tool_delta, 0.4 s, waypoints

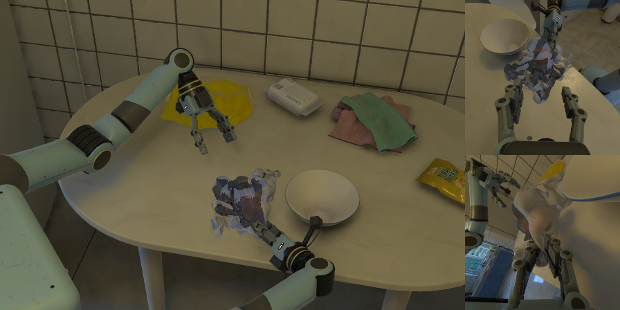R 78 1174 1014, -53 22 82, 61 77 19, 2. L -27 1067 1192, 44 70 -57, -79 -1 -62, 70. Camera 1234, 1 68 73, 100 -1 0

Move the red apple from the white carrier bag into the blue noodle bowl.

R500500500500500500499 L521488520531499449497
